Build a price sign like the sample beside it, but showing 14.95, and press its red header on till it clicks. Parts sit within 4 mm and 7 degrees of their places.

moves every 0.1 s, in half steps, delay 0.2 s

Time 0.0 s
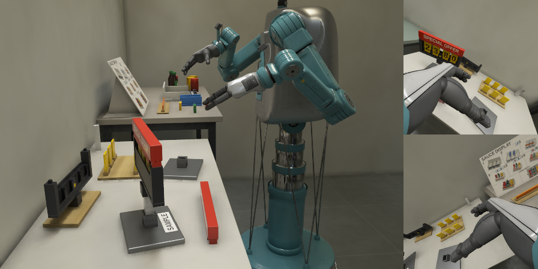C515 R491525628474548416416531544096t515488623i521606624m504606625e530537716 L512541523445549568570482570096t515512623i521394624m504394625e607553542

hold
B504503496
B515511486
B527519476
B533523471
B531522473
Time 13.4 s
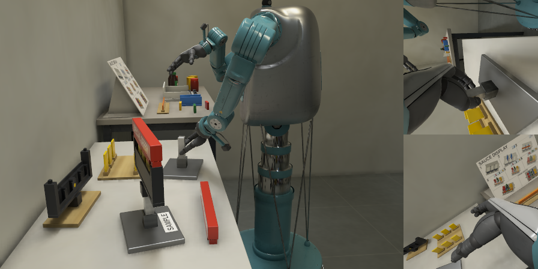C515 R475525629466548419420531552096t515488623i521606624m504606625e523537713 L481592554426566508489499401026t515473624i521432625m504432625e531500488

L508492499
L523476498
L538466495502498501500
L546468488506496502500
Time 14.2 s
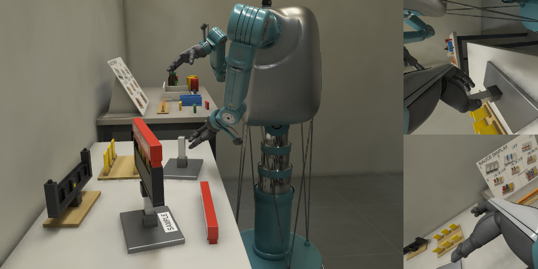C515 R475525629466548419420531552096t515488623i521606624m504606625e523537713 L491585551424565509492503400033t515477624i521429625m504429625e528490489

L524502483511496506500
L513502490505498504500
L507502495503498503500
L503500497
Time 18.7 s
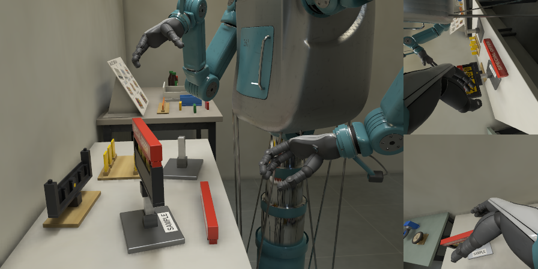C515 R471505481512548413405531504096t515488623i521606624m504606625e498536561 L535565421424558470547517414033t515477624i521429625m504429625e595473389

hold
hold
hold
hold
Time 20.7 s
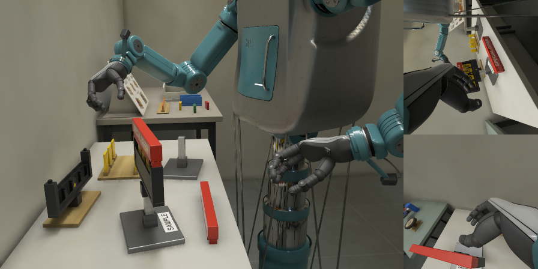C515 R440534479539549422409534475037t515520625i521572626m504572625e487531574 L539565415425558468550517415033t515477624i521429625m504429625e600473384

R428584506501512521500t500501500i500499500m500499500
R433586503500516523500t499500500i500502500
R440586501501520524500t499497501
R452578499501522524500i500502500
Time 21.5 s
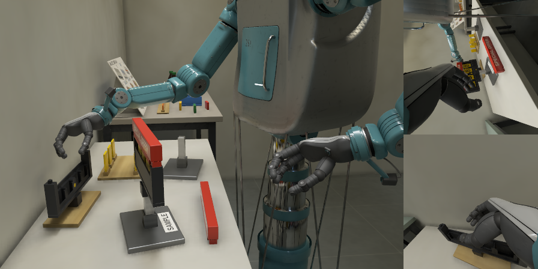C515 R411570481506556417400505496033t515522625i521571625m504570625e490533566 L539565415425558467550517415033t515477624i521429625m504429625e600473384

R495520496499504504500
R497512500
R498508499
hold
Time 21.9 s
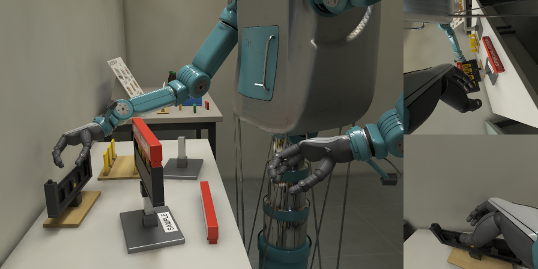C515 R409576481499555417400500501033t515522625i521571625m504570625e490533562 L539565415425558468550517415033t515477624i521429625m504429625e600473384

hold
R500500500
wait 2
R500514500
R501528498
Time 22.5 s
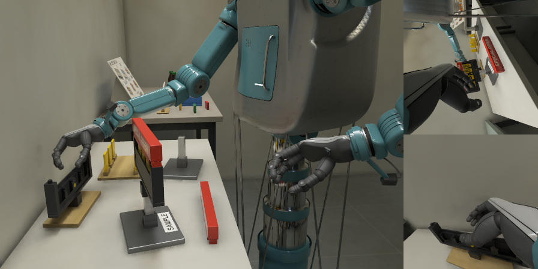C515 R409577481499556417400500501033t515522625i521571625m504570625e490533562 L539565415425558468550517415033t515477624i521429625m504429625e600473384

R501536498
R500536500
R497534503502502501500
R499528502e496492476
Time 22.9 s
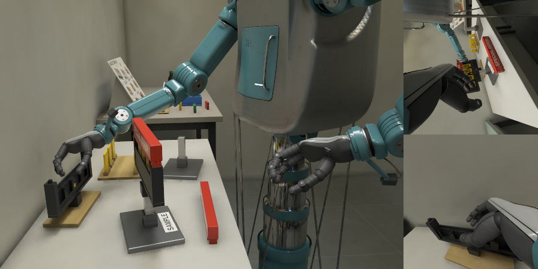C515 R409582480500555417400500501033t515522625i521571625m504570625e488531561 L539565415425558467550517415033t515477624i521429625m504429625e600473384

R500522500e497494475
R500518500e501494473
R501514498e503496477
R501510498t500504500i500498500m500497500e501498483
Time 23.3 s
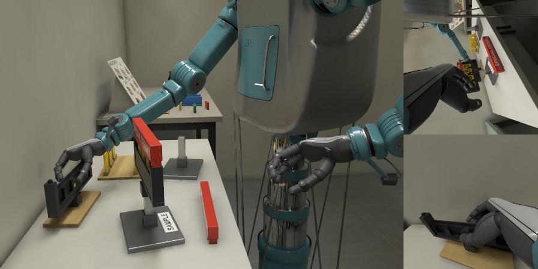C515 R408587481498556417400500502033t515522625i521571625m504570625e486529556 L539565415425558467550517415033t515477624i521429625m504429625e600473384

Rt500506500i500495500m500495500e500498490
Rt500506500m500495500
Rt500506500i500495500m500495500
Rt500505500i500495500m500495500
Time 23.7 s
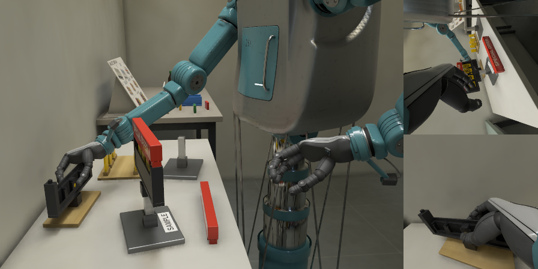C515 R409590481499556417400500501025t515527625i521567625m504567625e487529552 L539565415425558467550517415033t515477624i521429625m504429625e600473384

Rt500505500i500495500m500495500
Rt500505500i500495500m500495500
Rt500501500i500495500m500499500
Rt500506498i500498499m500498499
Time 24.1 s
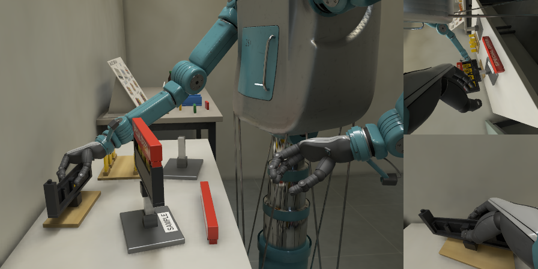C515 R409590481499556417400500501015t515531625i521562625m504562626e487529552 L539565415425558468550517415033t515477624i521429625m504429625e600473384

Rt501514496i500494498m500496498
Rt502521493i499490496m500494497
Rt502521493i499488496m500493497
R499498502i499487496m500492497
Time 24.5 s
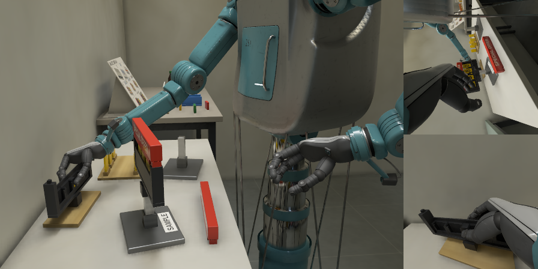C515 R409590481499556417400500501013t515532625i521561625m504561626e487529552 L539565415425558468550517415033t515477624i521429625m504429625e600473384

R497492500t502520493i499487495
R497484500
R496476499
R501474498
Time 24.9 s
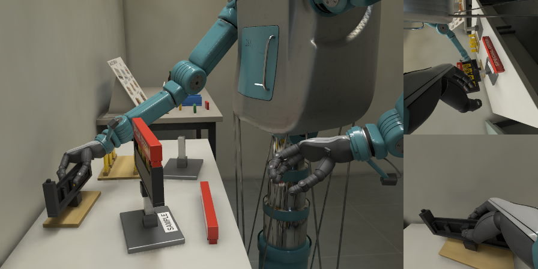C515 R408589481499556417400500501012t515533625i520560625m504560625e487529553 L539565415425558468550517415033t515477624i521429625m504429625e600473384

R507470495498498499500e494502536
R506474499498500499500e515516520
R501476506
R499474514497502503500
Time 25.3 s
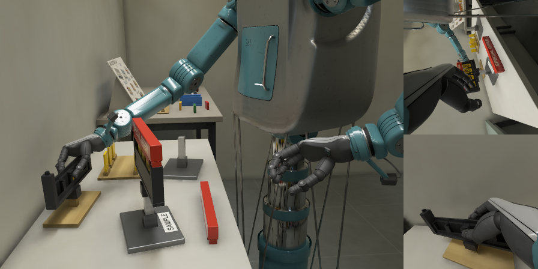C515 R409583480500556417400500500012t515533625i520560625m504560625e485528561 L539565415425558468550517415033t515477624i521429625m504429625e600473384

R504466542489504514500
R516460572480506525500
R541454595476506530500
R566450602477506528500
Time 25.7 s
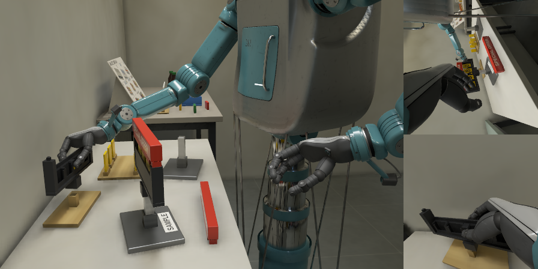C515 R409578484496553415400496502012t515533625i520560625m504560625e489533567 L539565415425558468550517415033t515477624i521429625m504429625e600473384

R586448600480506522500
R597448594483504517500
R602452587488502511500
R604456584493502505500
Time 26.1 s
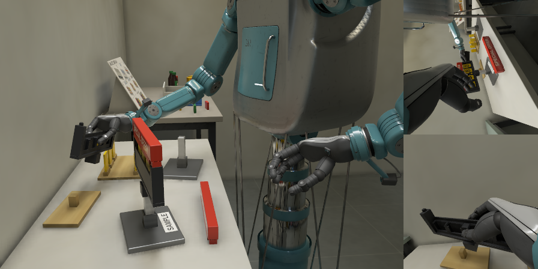C515 R423566507481536409404476510012t515533625i520560625m504560625e503536593 L539565415425558468550517415033t515477624i521429625m504429625e600473384

R608462582498502499500
R611466582502502494500
R611472582507502488500t501521493
R608480582512502482500
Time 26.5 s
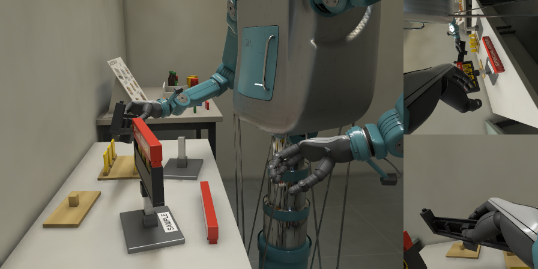C515 R442558523479533408404473513012t515533625i520560625m504560625e526533612 L539565415425558468550517415033t515477624i521429625m504429625e600473384

R603490583516502477500
R593500583517502475500
R573512572517500475500
R553520558515500479500
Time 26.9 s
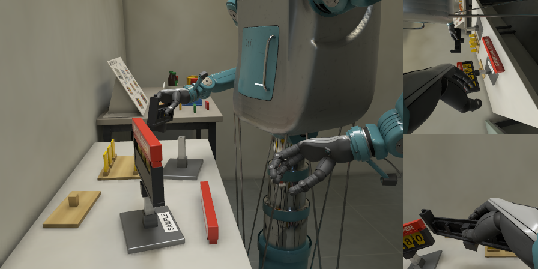C515 R465554541482543411402484513012t514533625i520560625m504560625e556523619 L539565415425558468550517415033t515477624i521429625m504429625e600473384

R534522540513500484500
R518520525509500489500
R507516513
R502512507
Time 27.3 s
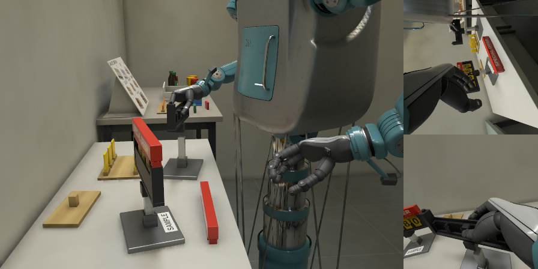C515 R478557554489554417401497512012t514533625i520560625m504560626e567510624 L539565415425558468550517415033t515477624i521429625m504429625e600473384

hold
R502502501
hold
hold
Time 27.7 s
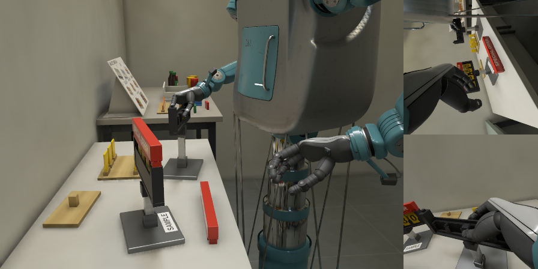C515 R479560555490556418401499512012t514533625i520560625m504560626e566509625 L539565415425558468550517415033t515477624i521429625m504429625e600473384

hold
R500502500
R501506498502500501500
R501508498503498503500
R500510500
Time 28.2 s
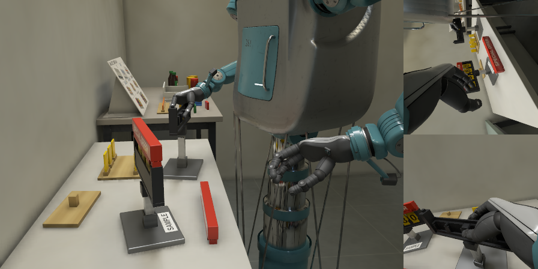C515 R479560555490556418401500512012t514533625i520560625m504560626e566509626 L539565415425558468550517415033t515477624i521429625m504429625e600473384

R499510502
R500510500
R500508500
R500508500
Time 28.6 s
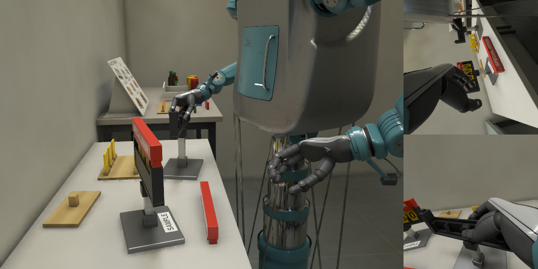C515 R479563555490557418401498511012t514533625i520560625m504560626e565509626 L539565415425558468550517415033t515477624i521429625m504429625e600473384

R500510500
R500510500
R500510500
R500510500
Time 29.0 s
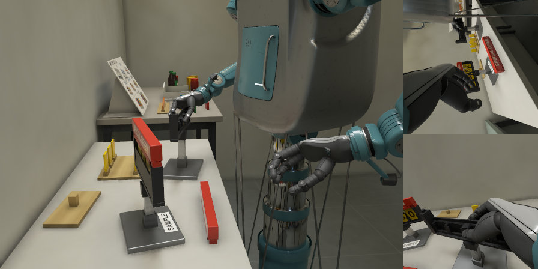C515 R479565555490557418401498511012t514533625i520560625m504560626e563509627 L539565415425558468550517415033t515477624i521429625m504429625e600473384

R500510500
R500510500
R500510500
R502510501
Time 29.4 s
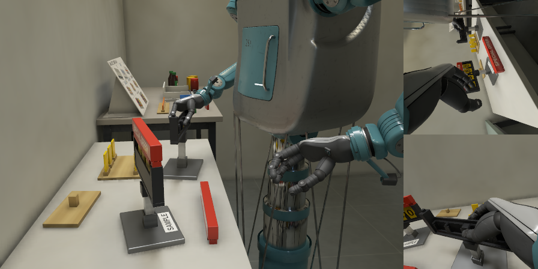C515 R479567555490557418401498511012t514533625i520560625m504560626e560509629 L539565415425558468550517415033t515477624i521429625m504429625e600473384

R500508500
R500510500
R500508500
hold
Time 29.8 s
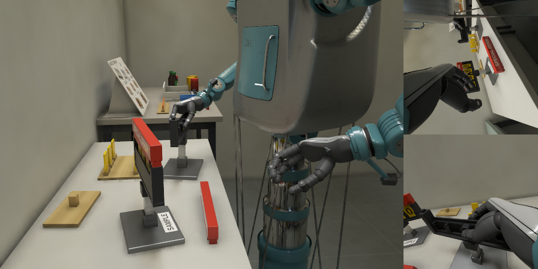C515 R479569555490557418401498511012t514533625i520560625m504560626e557508630 L539565415425558468550517415033t515477624i521429625m504429625e600473384

hold
R502502501t501516495i500491497m501494498
Rt500505498i500497499m500498499
Rt500499500i500501500m500501500
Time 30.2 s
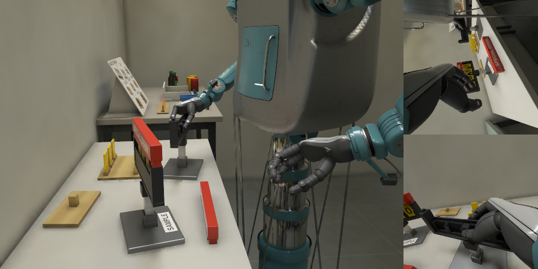C515 R479570555490557418401498511012t514533625i520560625m504560626e556508631 L539565415425558468550517415033t515477624i521429625m504429625e600473384

Rt500499500i500501500
Rt500499500i500502500m500502500
Rt500498500i500502500m500502500
Rt500494500i500506500m500506500
Rt500493500i500507500m500507500
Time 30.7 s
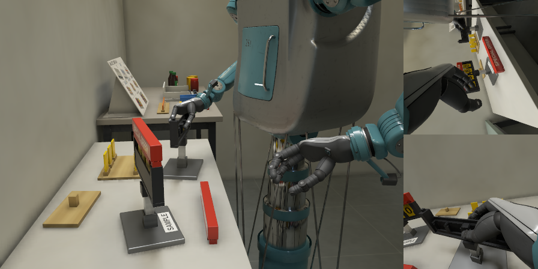C515 R479570555490557418401498511017t515531625i520563625m504563626e555507632 L539565415425558468550517415033t515477624i521429625m504429625e600473384

Ri500505500m500505500
Rt500498499i501501500
hold
hold
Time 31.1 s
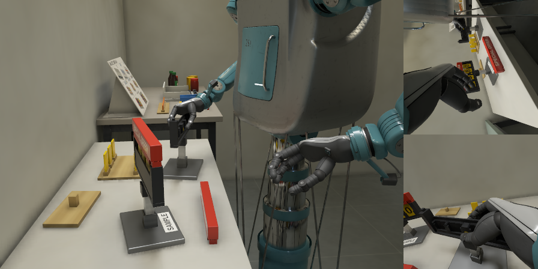C515 R479570555490557418401498511029t514525625i520569625m504569626e555507631 L539565415425558468550517415033t515477624i521429625m504429625e600473384

R498496499
R498478499
R498458499t501502500i500497500m501496499
R499442502498500499500t501504500i500495500m501494499
R493438505495498493500m500495500
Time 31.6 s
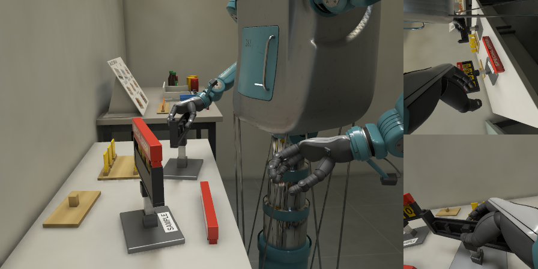C515 R479569555490557418401498511029t515524624i521569625m504569626e558508630 L539565415425558467550517415033t515477624i521429625m504429625e600473384

R476454511488494477500t500504500e476492517
R454476519480490458500t500501500
R433500523479488440500t500507499i500494499m500498499
R421518524487488430500t500499500i500499500m500499500
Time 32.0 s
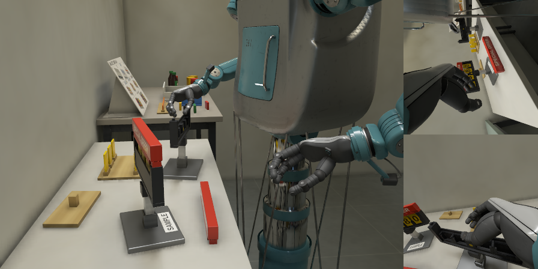C515 R477557556496554416401506509020t515528624i521564625m504564625e564508627 L539565415425558468550517415033t515477624i521429625m504429625e600473384

R424524521499490435500t500506499i500496499m500497499
R433526516508492442500t500498501i500503501m500501501e350462517
R442528512516494449500t500499501m500501500e360454505
R447526511524498455500e382464490
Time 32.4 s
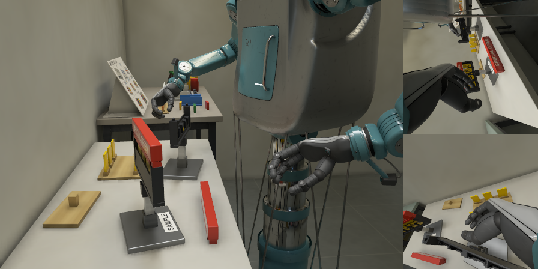C515 R463559561525540412414551498015t515531624i521561625m504562625e534506636 L539565415425558468550517415033t515477624i521429625m504429625e600473384

R452522512529500461500i500501500
R452522508535502464500
R452526502543504463500
R449526500550508461500
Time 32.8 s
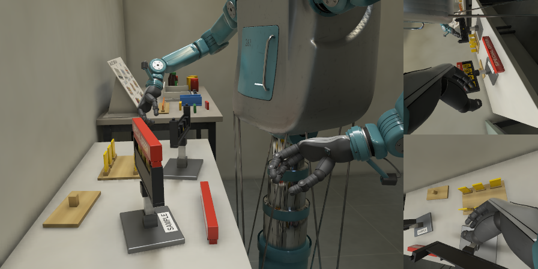C515 R453564563542541419437577506018t515530625i521563626m504563625e509500634 L539565415425558467550517415033t515477624i521429625m504429625e600473384

R448526497557516461500
R450524495563522463500
R454522491568526467500
R458518489568532470500
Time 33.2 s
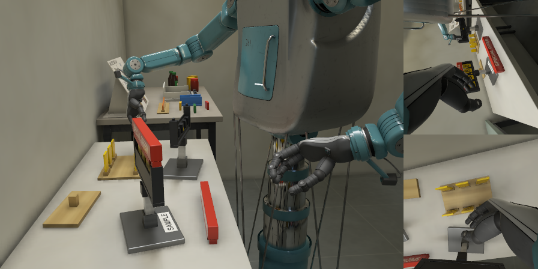C515 R444570565550551430459585532018t515530625i521563626m504563625e493508621 L539565415425558467550517415033t515477624i521429625m504429625e600473384

R464518487564536475500
R473516486558536480500
R482514488547532487500
R486512489536526491500
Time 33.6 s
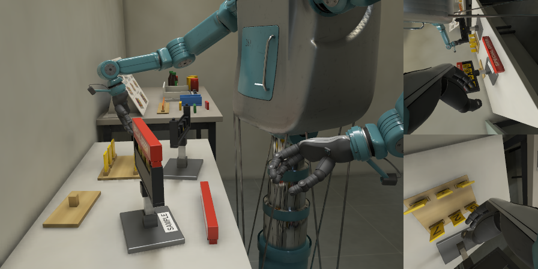C515 R435575564551568447491565575018t515530625i521563626m504563625e476511598 L539565415425558467550517415033t515477624i521429625m504429625e600473384

R492510491523518493500
R495508493515512497500
R497506497508508499500
R500504497
